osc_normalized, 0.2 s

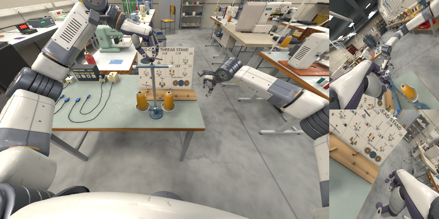R 681 -152 141, 0 0 -100, 99 15 0, 41, tips 15 8 117, 15 86 118, 6 44 74, -9 41 66, -22 39 59. L 576 136 369, 4 -30 -95, -14 94 -30, 7, tips 16 -34 124, 25 -56 126, 6 -57 125, -10 -43 56, -22 -42 51. Camera 128 12 558, 66 10 -74, 15 -99 0

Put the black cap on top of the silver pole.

[0.000, 0.000, 0.000, 0.000, 0.000, 0.000, 0.13, 0.000, 0.000, 0.000, 0.000, 0.000, 0.000, 0.000, 0.000, 0.000, 0.000, 0.000, 0.000, 0.000, 0.000, 0.000, 0.000, -0.004, -0.041, 0.000, 0.000, 0.000, 1.00, 0.000, 0.000, 0.000, 0.000, 0.000, 0.000, 0.000, 0.000, 0.000, 0.000, 0.000, 0.000, 0.000, 0.000, 0.000]
